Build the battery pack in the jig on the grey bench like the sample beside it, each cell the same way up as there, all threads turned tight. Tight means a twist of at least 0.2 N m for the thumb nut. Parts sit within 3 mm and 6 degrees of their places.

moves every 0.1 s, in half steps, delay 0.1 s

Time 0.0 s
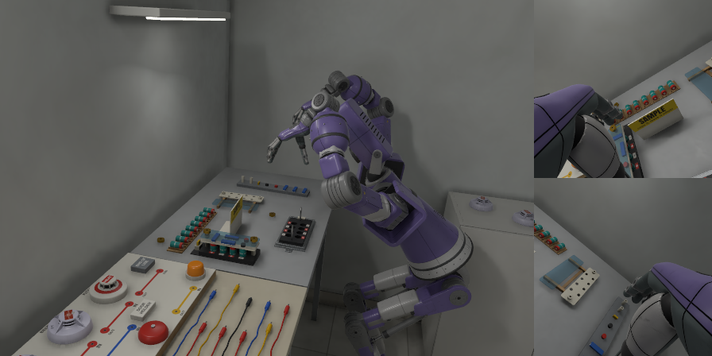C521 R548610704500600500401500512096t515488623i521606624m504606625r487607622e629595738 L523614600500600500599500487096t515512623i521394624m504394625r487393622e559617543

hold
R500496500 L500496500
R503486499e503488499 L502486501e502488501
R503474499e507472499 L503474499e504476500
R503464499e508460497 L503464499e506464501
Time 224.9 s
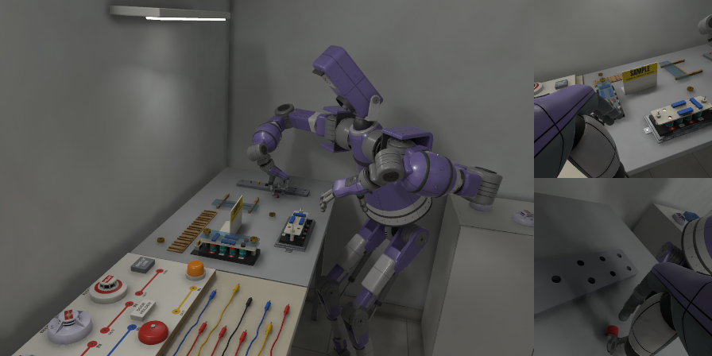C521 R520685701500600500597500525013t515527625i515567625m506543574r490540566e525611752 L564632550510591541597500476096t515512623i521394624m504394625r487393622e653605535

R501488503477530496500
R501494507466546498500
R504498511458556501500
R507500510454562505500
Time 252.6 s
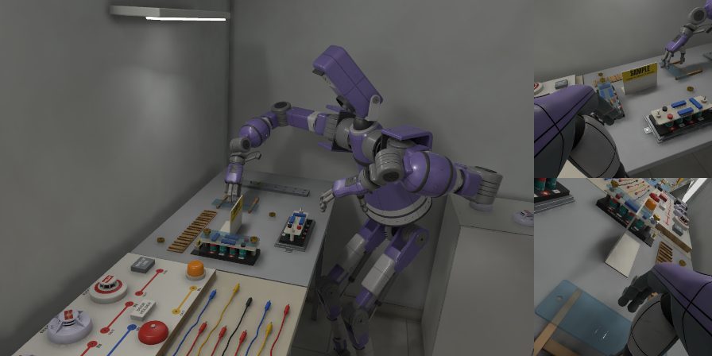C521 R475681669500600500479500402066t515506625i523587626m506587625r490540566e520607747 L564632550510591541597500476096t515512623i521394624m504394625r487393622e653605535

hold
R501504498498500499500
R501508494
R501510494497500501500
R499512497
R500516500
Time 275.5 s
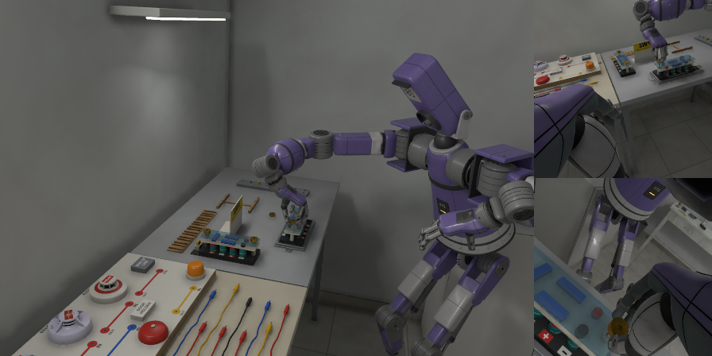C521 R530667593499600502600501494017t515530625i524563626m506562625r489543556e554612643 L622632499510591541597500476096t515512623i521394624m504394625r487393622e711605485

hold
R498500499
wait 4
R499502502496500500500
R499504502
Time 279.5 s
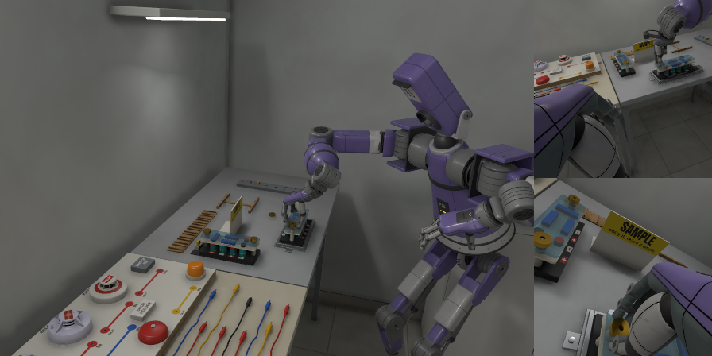C521 R531670594501600499420502559017t514529624i523562625m506562625r489543556e555612656 L622632499510591541597500476096t515512623i521394624m504394625r487393622e711605485

R498500495504544502500
R498500495502514501500
hold
hold
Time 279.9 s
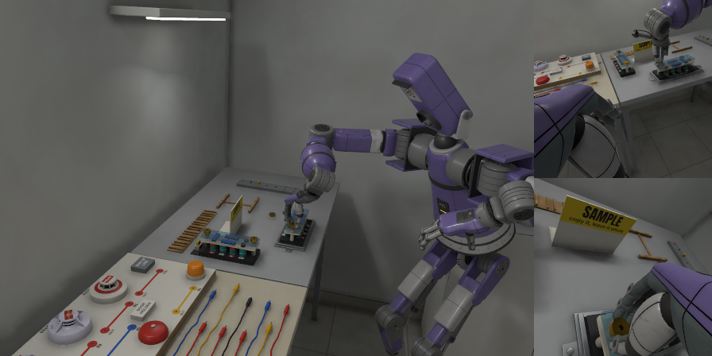C521 R531670593500600500441501581018t514530624i524562625m506562626r489543556e554607646 L622632499510591541597500476096t515512623i521394624m504394625r487393622e711605485

R499500497502498501500t503508498i499495499m500497499e500492496
R501500498503496503500t500499500i500499500m500499500e500486496
R501498498503496503500i500501500m500501500
R499498497502490501500t500498500i500501500m500502500
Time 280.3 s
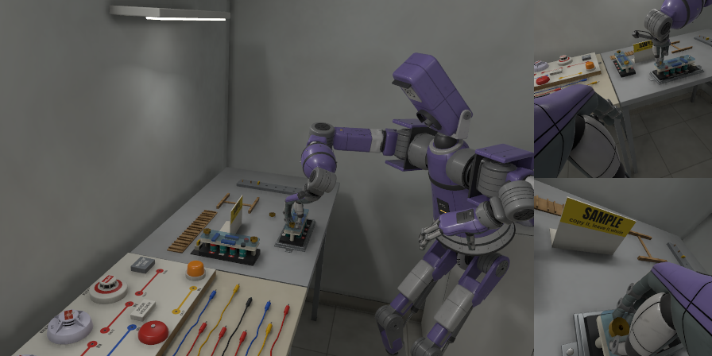C521 R531670594499600501440499580019t514529624i524563626m506563626r489543556e554606645 L622632499510591541597500476096t515512623i521394624m504394625r487393622e711604485

R498498499503456499500t500498500i500502500m500503500
R500498500503420499500t500497500i500502500m500503500e507482558
R501498503500400500500t501495500i500506499m500507499r500499504
R501500503498392499500m500505500r501498506e522484593
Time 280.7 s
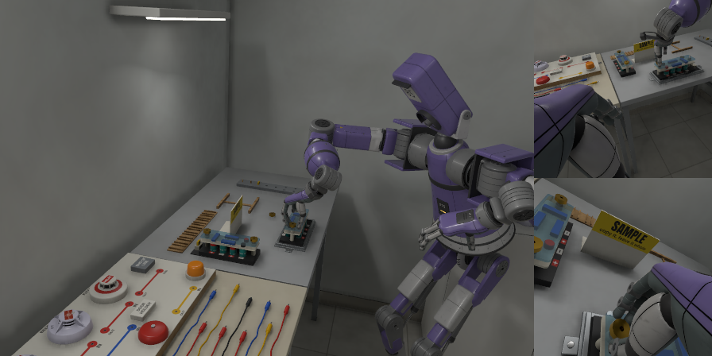C521 R531669593498600501414498551025t513526624i524566626m506567626r489543556e554604651 L622632499510591541597500476096t515512623i521394624m504394625r487393622e711604485

R499500502500392500500i500504500m500503500r501497507
R499500502500392500500r500499505
R499500502499392497500r500500504e540498591
R499500502499394497500
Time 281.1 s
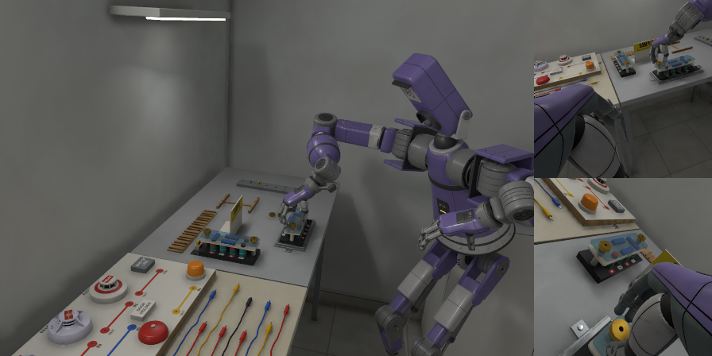C521 R531670593498600500403498474033t514523624i524571626m506571626r490540563e560602671 L622632499510591541597500477096t515512623i521394624m504394625r487393622e711605485

R499500502498408499500r500500502
R498502504498418499500
R497500503498426499500e509486515
R496500500498432499500
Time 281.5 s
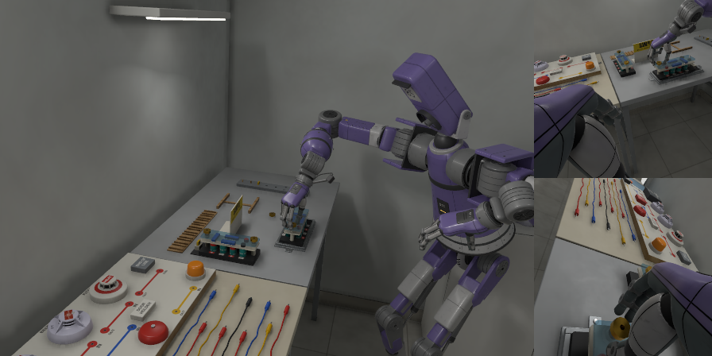C521 R531670594499600499440499420033t514523624i524571626m506571626r490540566e566601683 L622632499510591541597500477096t515512623i521394624m504394625r487393622e711604485

R496498500500432500500
R497500501500432500500
R500500500498430499500
R500500500498426499500e481518469
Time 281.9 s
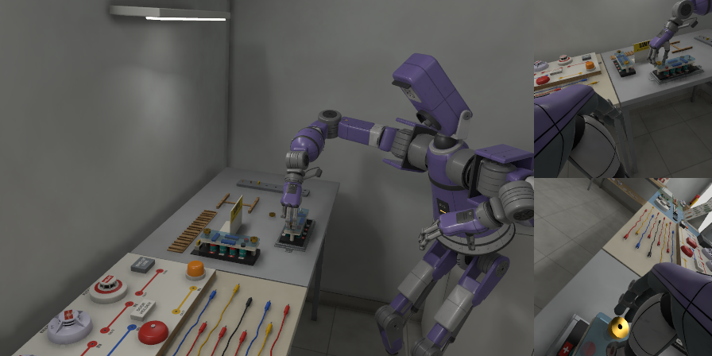C521 R530670594500600499486499401033t514523624i524571626m506571626r490540566e566601682 L622632499510591541597500476096t515512623i521394624m504394625r487393622e711605485

R500500500500414500500
R499500497500400500500
R499500497498394499500
R499500497498390499500e464512396
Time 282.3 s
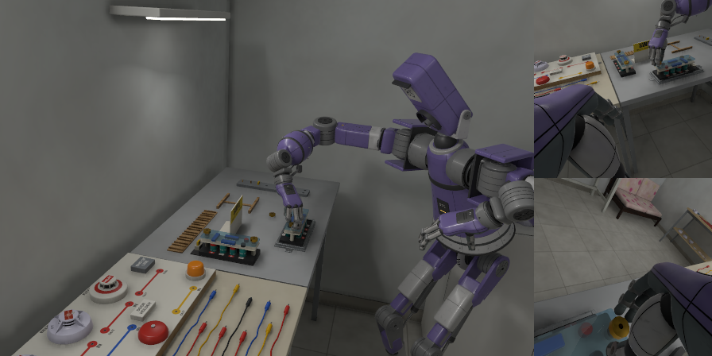C521 R530669594501600498549498413033t514523624i524571626m506571626r490540566e560606672 L622632499510591541597500476096t515512623i521394624m504394625r487393622e711604485

R501500498500390500500
R501498498502392501500
R500500500502392501500e486500386
R498502499502396501500
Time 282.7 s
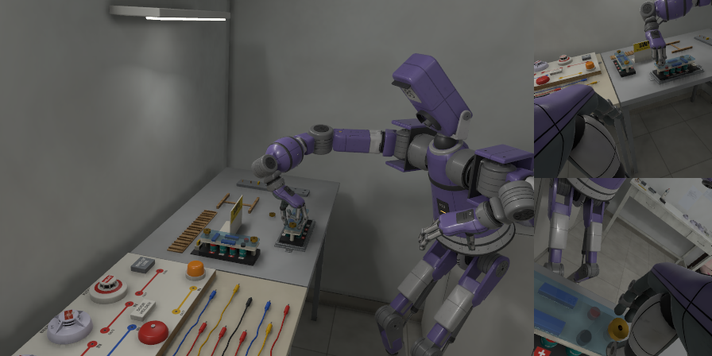C521 R530669593503600498596497473033t514523624i524571626m506571626r490540566e554609651 L622632499510591541597500476096t515512623i521394624m504394625r487393622e711605485

R497502501504430502500
R499502502504472502500
hold
hold
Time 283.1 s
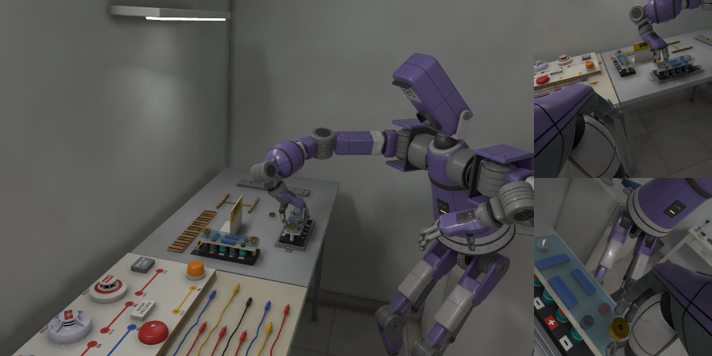C521 R530670593503600500599497514033t514523624i524571626m506571626r490540566e554609637 L622632499510591541597500476096t515512623i521394624m504394625r487393622e711605485

hold
hold
Rt501505500i500494500m500494500
R500502500499502502500
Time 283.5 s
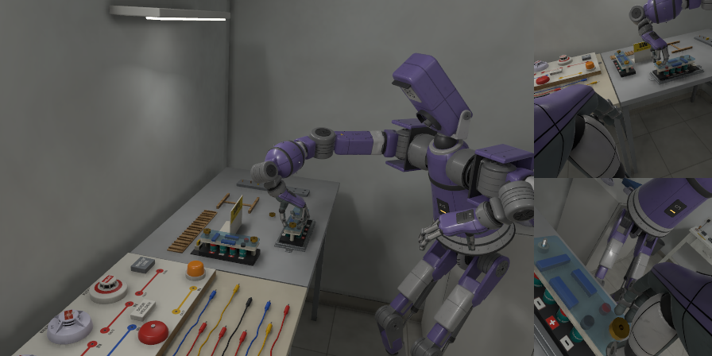C521 R530670594502600500599498514033t514523624i524571626m506571626r490540566e554609637 L622632499510591541597500476096t515512623i521394624m504394625r487393622e711605485

R500502500499504502500t500505500i500494500m500494500
R500500500500504500500t500505500i500494500m501494500
R500500500500504500500t500504500i500498500m501494500
R498500499500510500500t500504500m500499499
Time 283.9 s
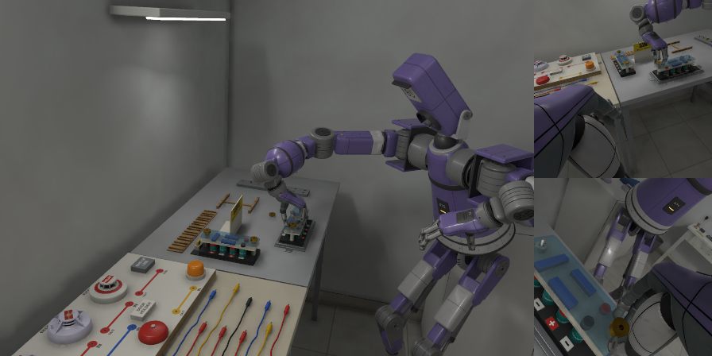C521 R530670594502600500599498512020t515529625i524564626m506564626r490540566e554609637 L622632499510591541597500476096t515512623i521394624m504394625r487393622e711605485

R497502501500544500500t500503499i499496499m500497498
R499502502500580500500t501507498i499493498m499494497r500500498e504498574
R501500503500602500500t502510496i499491497m500492497r500500497
R499500502500610500500e519490614
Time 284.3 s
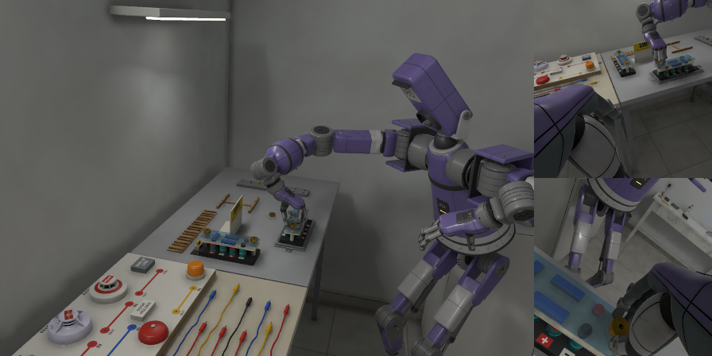C521 R530670593501600500596499472018t514530624i524564626m506563626r490540565e554609645 L622632499510591541597500476096t515512623i521394624m504394625r487393622e711605485

R499500502500612500500t502511497m500494498r500500497
R501500503500616500500r500500497
R501500503497612501500t503511497e540478601
R501500503497608501500r500501497
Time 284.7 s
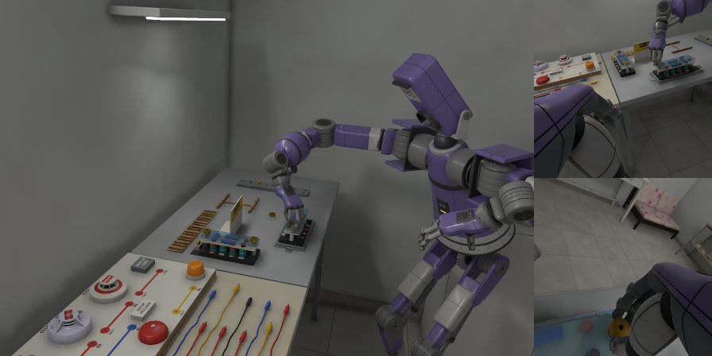C521 R530670594501600499545499411017t513530624i524562625m507562625r490540561e559607668 L622632499510591541597500476096t515512623i521394624m504394625r487393622e711605485

R502500501498596499500e531466558
R502500501498580499500
R502500501500570500500r500501497
R504500500500566500500e509482513
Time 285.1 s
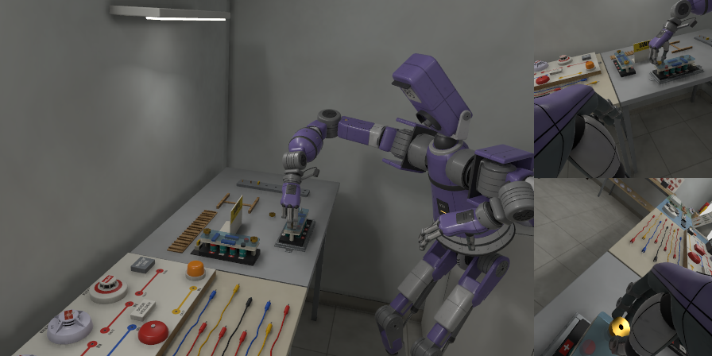C521 R530670594500600499481499402017t514530624i524563625m507562625r490541559e565600681 L622632499510591541597500476096t515512623i521394624m504394625r487393622e711605485

R504500500500564500500
R503500499499566502500
R503500499501572503500
R501498498501574503500t504511498r500501500
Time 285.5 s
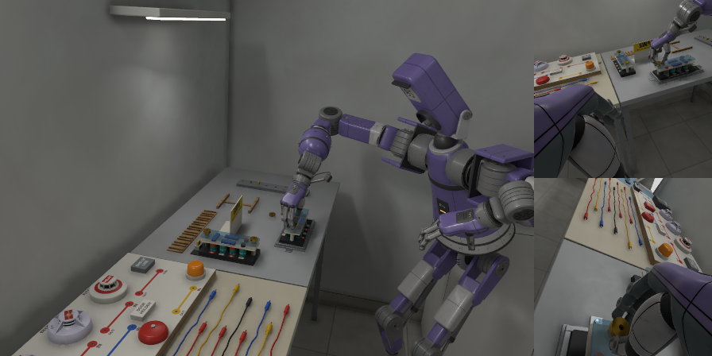C521 R531670594499600499437498422017t514530624i524563625m507562625r490542556e566598683 L622632499510591541597500476096t515512623i521394624m504394625r487393622e711605485

R501500498500588500500
R501500498500604500500e464498429
R502498496501610503500
R500498496501612503500e461498397
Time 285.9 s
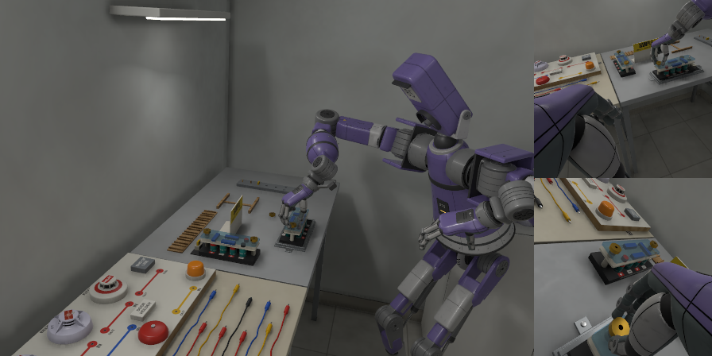C521 R531670594499600499402499480018t515530624i524563625m507562625r490543556e562599675 L622632499510591541597500476096t515512623i521394624m504394625r487393622e711605485

R500498496502612501500
R500498496502606501500e476506397
R502498496504572502500
R501498498504528502500
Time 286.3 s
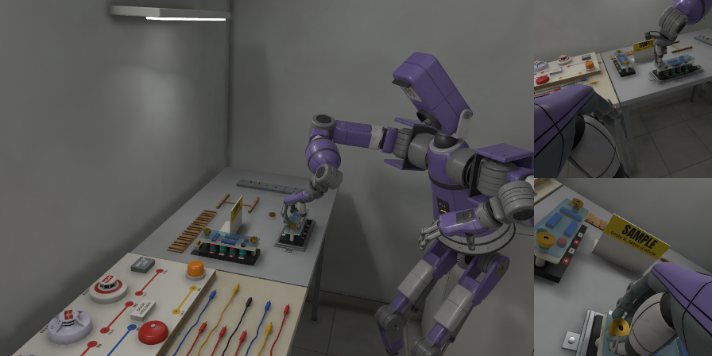C521 R531670594498600500416499554018t514529624i524562625m507562626r490543556e555600654 L622632499510591541597500476096t515512623i521394624m504394625r487393622e711604485

R501498498t505512497i498494499
R501498498500500500500
Rt504510497i499495498m499496498
Rt501503499i500497499m500498499
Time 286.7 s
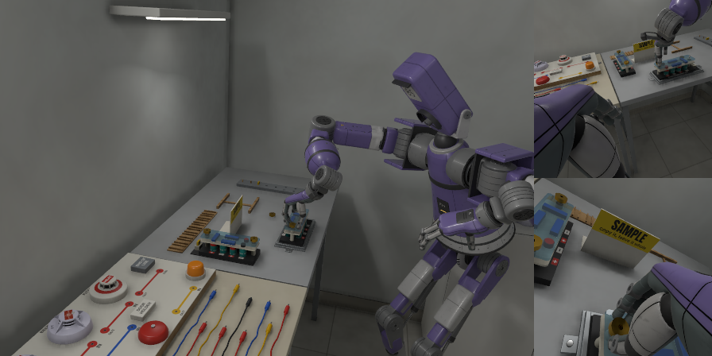C521 R531670594498600501419498558018t515530624i524563626m507562626r490543556e555601650 L622632499510591541597500476096t515512623i521394624m504394625r487393622e711604485

R499498497500498500500t499499500i501500499m500501500
R499498497500496500500t499498500i500501500
R499498497500492500500t500498500i500501500m500502500
R500498500500460500500t500498500i500502500m500502500
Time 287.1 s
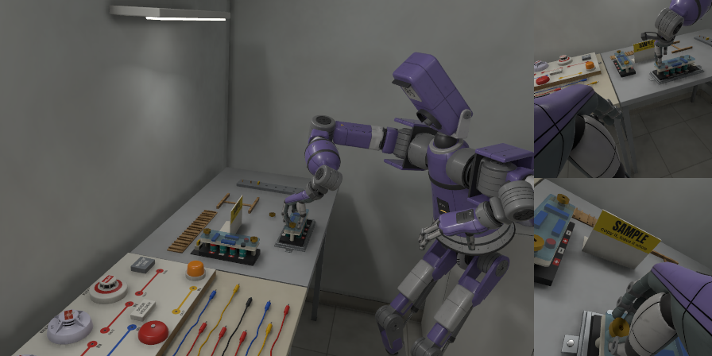C521 R531670593498600501418498557021t514528624i524565625m506564626r490543556e555601650 L622632499510591541597500476096t515512623i521394624m504394625r487393622e711604485

R499498502500420500500t500495500i500505500m500506500r500500501
R501500503501398498500i500505500m500507499r500498505e523490594
R501500503501390498500r500497506
R502500501498388499500t501499500i499502500m500502500r500498507e540500601
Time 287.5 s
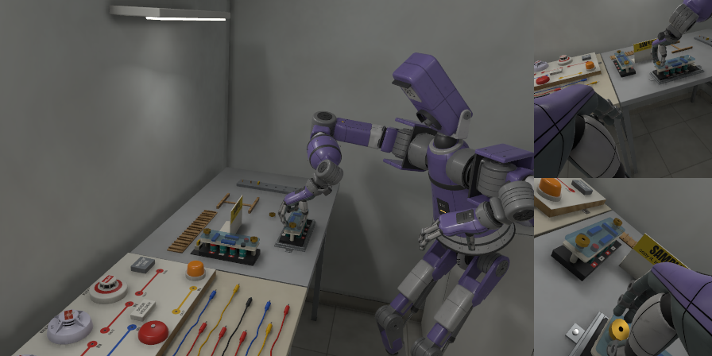C521 R531670594498600501400498503031t514524624i524569626m506570625r490542559e557599663 L622632499510591541597500477096t515512623i521394624m504394625r487393622e711604485

R499500502498388499500r500499505
R499500502498400499500m500499500
R499500502498412499500r500500502e523486537 Le501500498
R499502502498424499500
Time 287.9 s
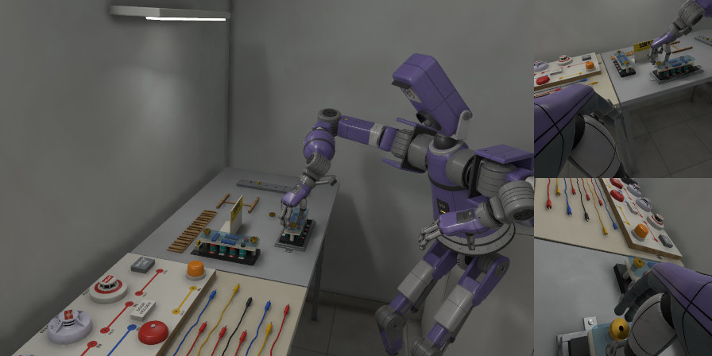C521 R531670594499600499426499433033t515523624i523571626m506571625r490540565e565600680 L622632499510591541597500477096t515512623i521394624m504394625r487393622e711605485

R497498501498430499500
R497500503500436500500
R496498500500436500500e496532498 Le498500499
R498500499500432500500e492554494
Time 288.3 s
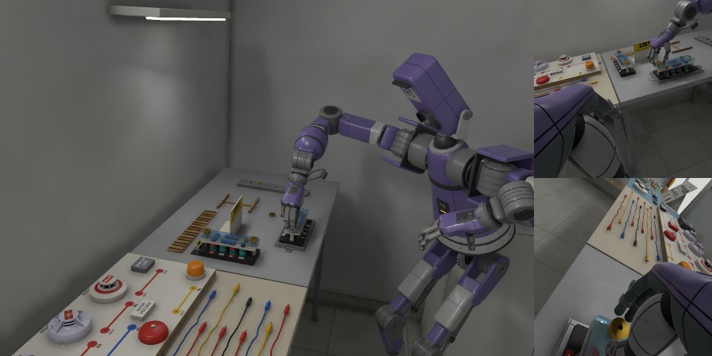C521 R530669594499600499468499405033t515523624i523571626m506571625r490540566e566597682 L622632499510591541597500476096t515512623i521394624m504394625r487393622e711605485

R501502503500424500500
R500500500498408499500
R501500498498396499500
R499500497498388499500
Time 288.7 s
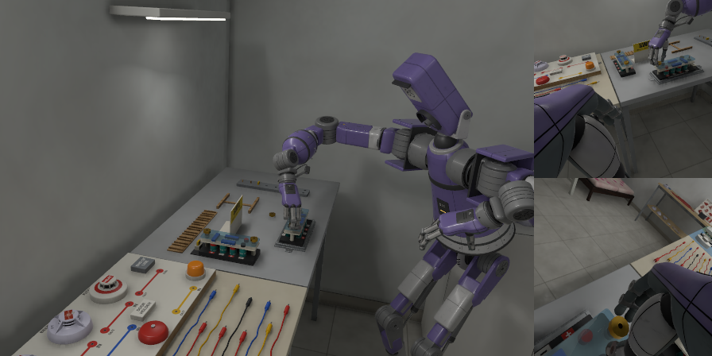C521 R530669594501600498526498404033t515523624i523571626m506571625r490540566e563606678 L622632499510591541597500476096t515512623i521394624m504394625r487393622e711605485

R499500497500386500500
R501500498500388500500
R501500498502386501500e476498382
R498502499502388501500
